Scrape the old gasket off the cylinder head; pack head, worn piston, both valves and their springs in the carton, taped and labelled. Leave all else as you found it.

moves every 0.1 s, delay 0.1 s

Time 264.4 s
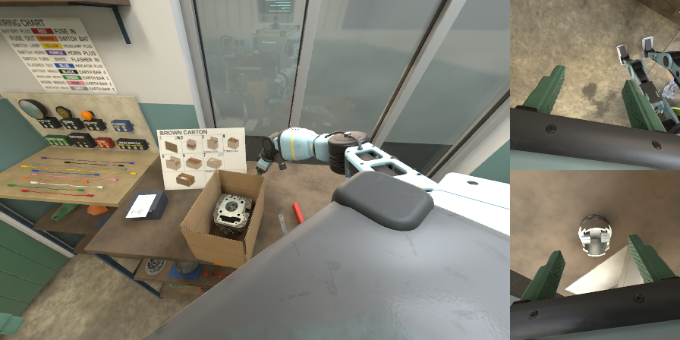C542 R509651406482598510451500413078e562568344 L391598259500600500600500509070e367551185 E465542

R494520501
R492530501
R493531502
R496523503
R499511501
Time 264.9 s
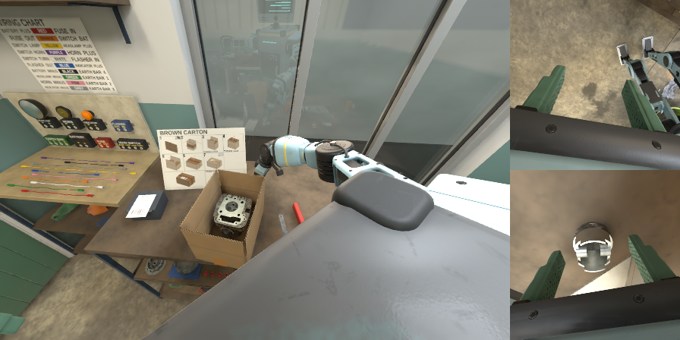C542 R506661407482598510451500413078e554576342 L391598259500600500600500509070e367551185 E465542

hold
hold
R500501500500500499495
hold
R499500500500500500495
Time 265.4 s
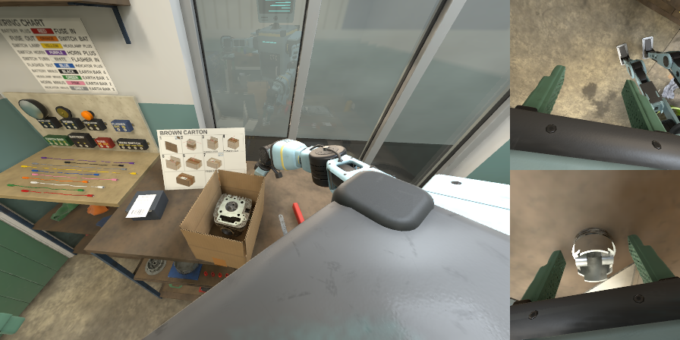C542 R506664407482598510451500413073e551578341 L391598260500600500600500509070e367551185 E465542

hold
R500500500500500500495
hold
R500500500500500500495
hold
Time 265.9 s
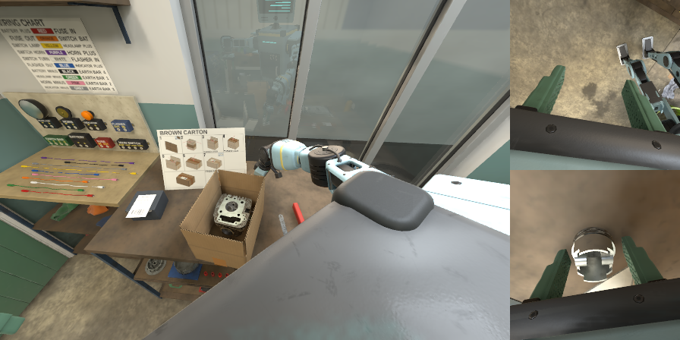C542 R505664407482598510451500413063e551578341 L391598259500600500600500509070e367551185 E465542

R500500500500500500495
hold
R500500500500500500495
hold
R500500500500500500495
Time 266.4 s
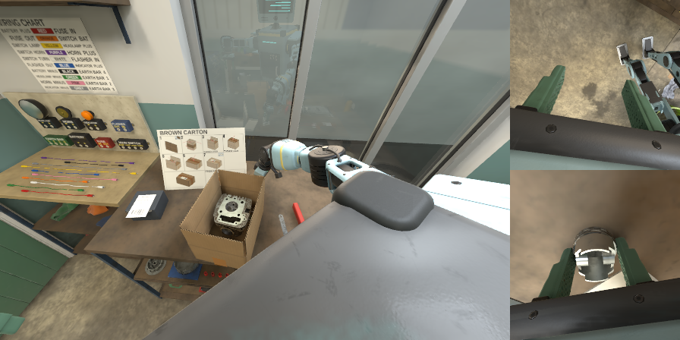C542 R505664407482598510451500413049e551578341 L391598259500600500600500509070e367551185 E465542

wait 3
R500480500
R500459500
R500443501e527465509
R500438499e524464507
R500434500e521466504
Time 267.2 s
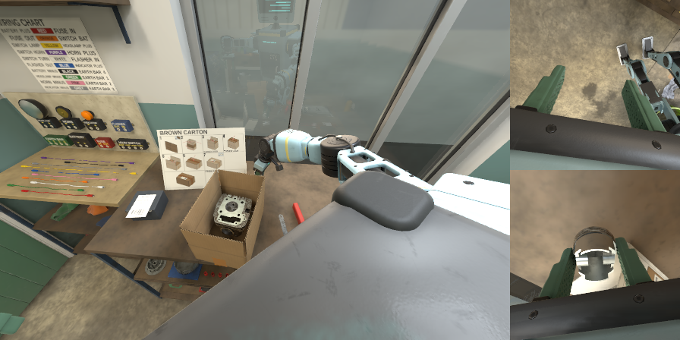C542 R505650407482598511451501413048e559569344 L391598259500600500600500509070e367551185 E465542

R500433500e517468502
R498435496e515470501
R497441491499499500500e513474500
R493450482500493500500e512479498
R489459472501486499500e512482497
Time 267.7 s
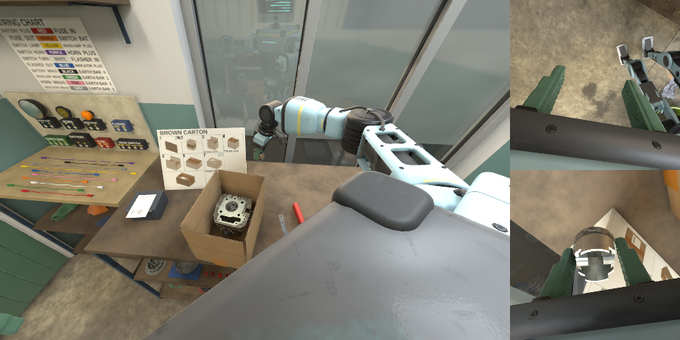C542 R505616405482598510451500413048e569552345 L391598259500600500600500509070e367551185 E465542

R485472461502475497500e510487498
R482485452501466495500e506493499
R479492444502462495500e503495500
R477495439502462495500e500495500
R477500436502462495500e494498501
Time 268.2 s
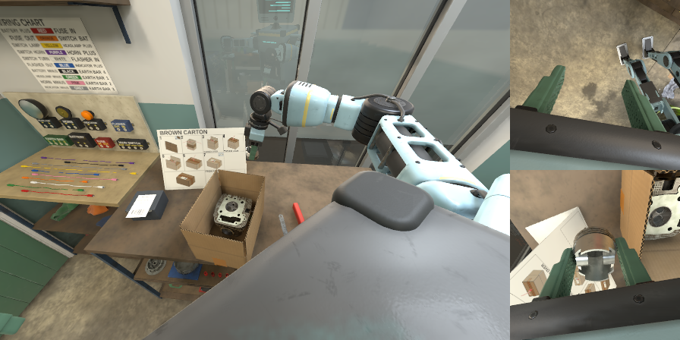C542 R497602383484599505498505400048e574546344 L391598259500600500600500509070e367551185 E465542

R477499436502461495500e488497502
R477499436501461495500e482496503
R477501437501462495500e476497504
R476500437502462496500e470497504
R477500438502462496500e465496504
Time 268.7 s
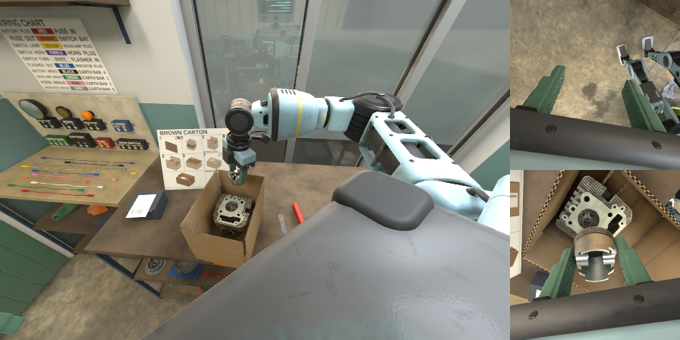C542 R484602349492600500565505424048e566544346 L391598260500600500600500509070e367551185 E465542

R479505442501463495500e461499502
R482514450500467496500e463505500
R487532467498480499500e476516500
R494552482494493501500e490529500
R498562492492499502500e500536499
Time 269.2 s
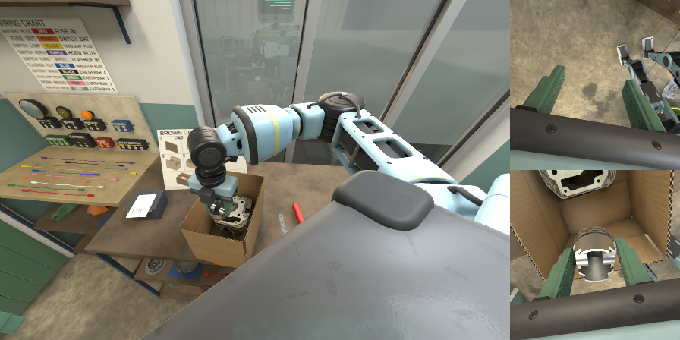C542 R474609322500600498597500475048e548546347 L391598260500600500600500509070e367551185 E465542

R498564497493501503500e502537497
R499568497493501502500e501539496
R499566497493501502500e499538494
R499560498495501502500e499533492
R500551499496501502500e498528492
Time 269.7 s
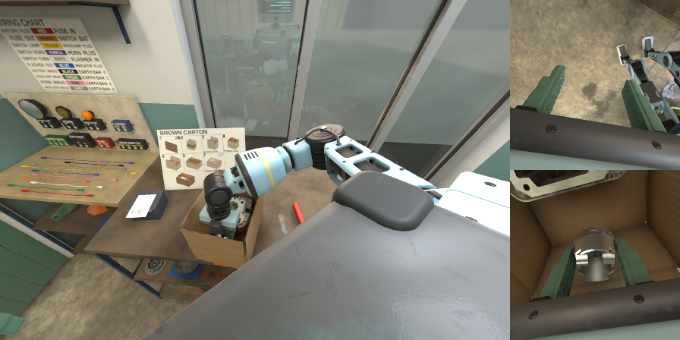C542 R474644318497599484597499476048e547566344 L391598259500600500600500509070e367551185 E465542

R500538499e498520494
R500524500
R499510501
hold
hold
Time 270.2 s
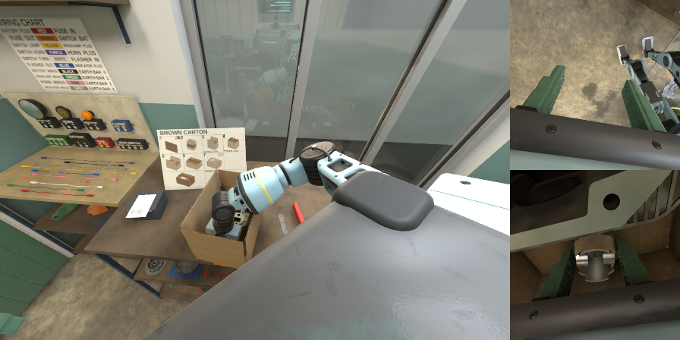C542 R473662317495598480597500475048e545576341 L391598259500600500600500509070e367551185 E465542

R501500500
R501500500499500500511
hold
R500500501500500500500
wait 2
R500500500
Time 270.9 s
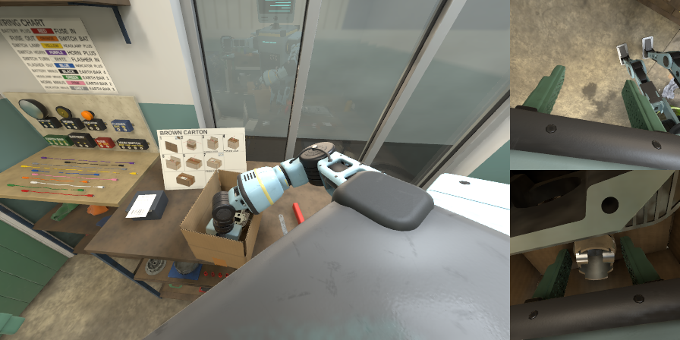C542 R473662317495598480597500475059e545576341 L391598259500600500600500509070e367551185 E465542

R500497500
R500481501
R500462502501500500500
R501449503503500499500
R502444503505500498500e503466508
R501440503507500498500
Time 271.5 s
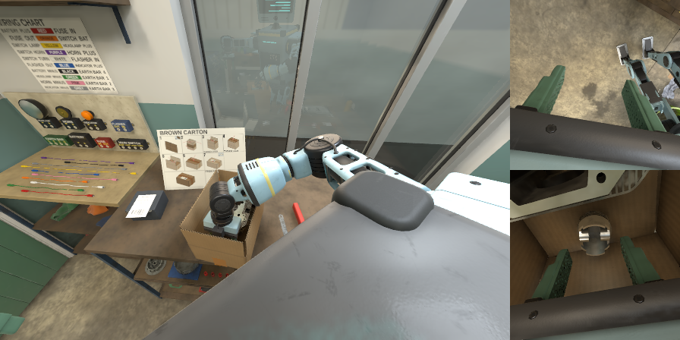C542 R474648318495598482597500475059e548569344 L391598259500600500600500509070e367551185 E465542

R501439503508500498500
R501439503507500497500
R503441504507500497500e498464502
R512453507506501498500
R525467513504503499495
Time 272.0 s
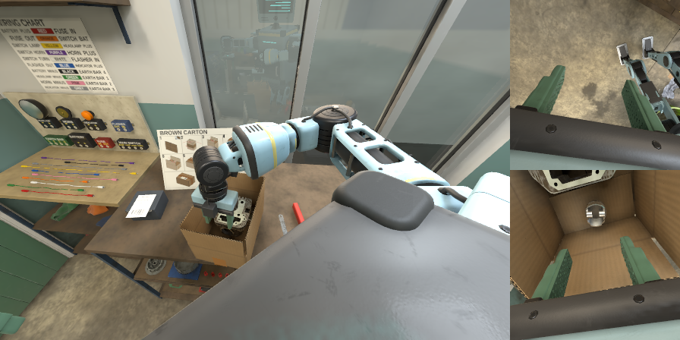C542 R474615320499600496597500475059e548550346 L391598260500600500600500509070e367551185 E465542

R540485521501506500500
R550497526499507500495
R555504527498508500500
R556505527498508500495e563502484
R555505527498508500500e559501480
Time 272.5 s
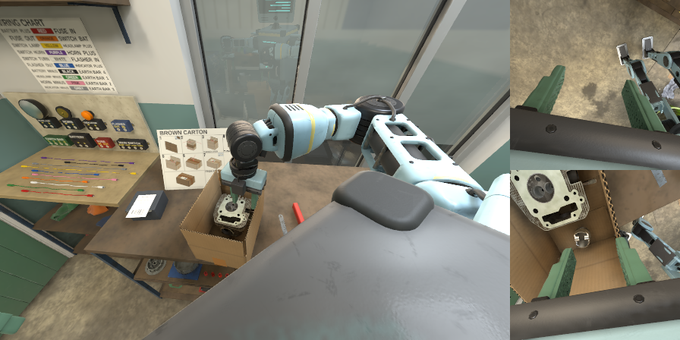C542 R496607331498600498593501464049e573546344 L391598260500600500600500509070e367551185 E465542

R555504527499508501496e556502475
R555504527499508501500
R555503528499508500500
R555505527498508500500
R555504527499508500500
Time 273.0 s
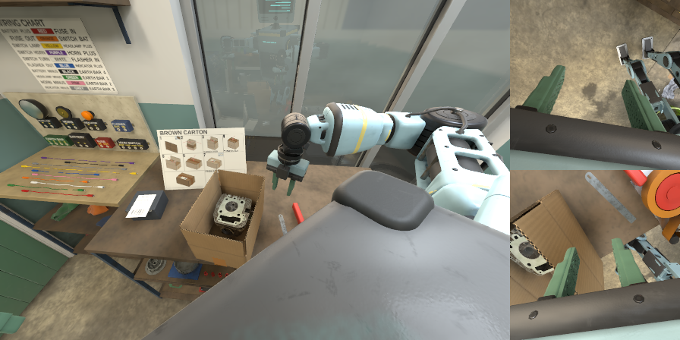C542 R526609346496600495587501451040e603548331 L390598260500600500600500509070e367551185 E465542

R555503527499508500500
R552504525499507500500
R533503516499504500500
hold
hold
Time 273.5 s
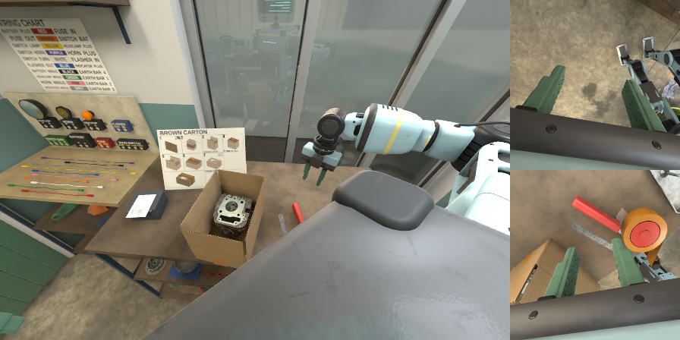C542 R552611358494600493580500440040e617549317 L390598260500600500600500509070e367551185 E465542

hold
hold
hold
B498498497
R500500500 B494492487
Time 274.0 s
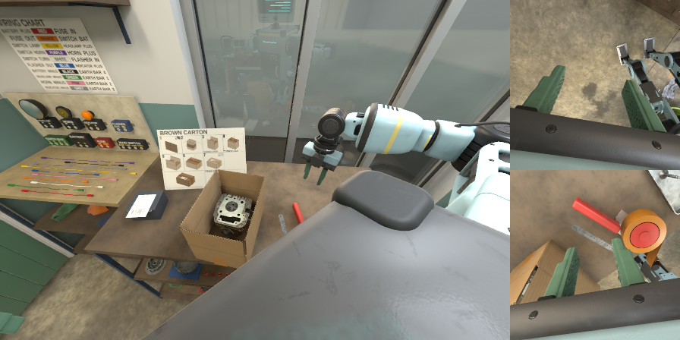C542 R552611358495600493580500440040e617549317 L390598260500600500600500509070e367551185 E465542

B488484473
B482477462
B478472455
B477471452
B478473455
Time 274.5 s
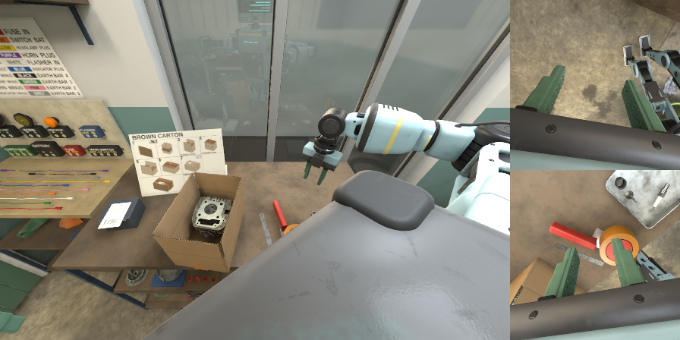C542 R552611358495600493580500440040e617549317 L391598260500600500600500509070e367551185 E465542

B482478463
B488485474
B494493487
hold
hold
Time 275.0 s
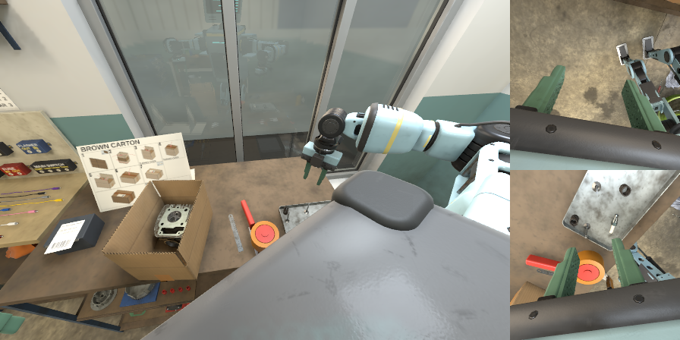C542 R552611359494600493580500440040e616549317 L390598260500600500600500509070e366551185 E465542

hold
hold
hold
hold
hold
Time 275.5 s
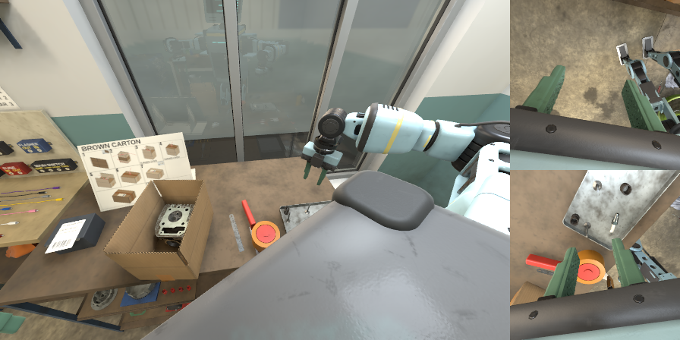C542 R552611358495600493580500440040e617549317 L390598260500600500600500509070e367551185 E465542

R475495503
R454493506500498500497
R459512506502489499500
R477536505504479498500
R492553502506472498500
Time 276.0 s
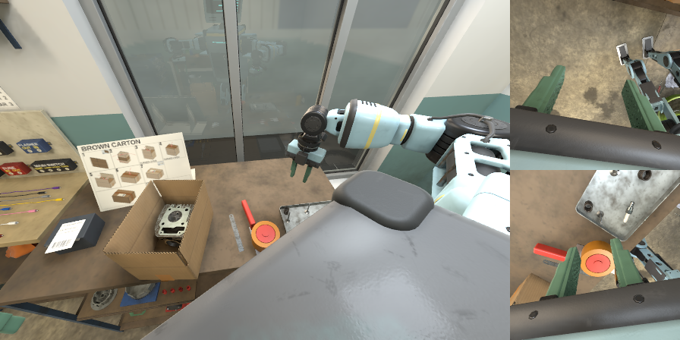C542 R539612360496600494584500446037e608549326 L391599260500600500600500509070e367551185 E465542

R499561501506472499500
R501566501504482499500
R500562501e485514509
R500539500
R501513500
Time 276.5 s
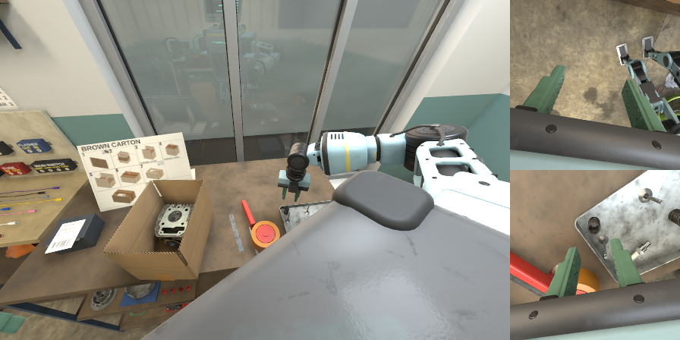C542 R536644361500600499598500480037e600557332 L390598260500600500600500509070e367551185 E465542

hold
hold
R500514500
R499528501
R499533500
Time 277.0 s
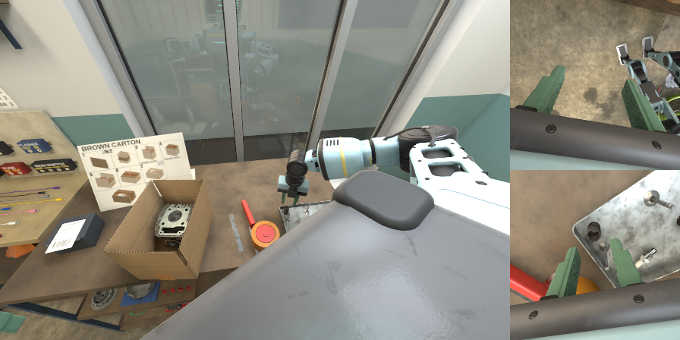C542 R537649361500600500598500479037e599559333 L390599260500600500600500509070e367551185 E465542

R500528500
R500517500
hold
hold
R500499500500500500497
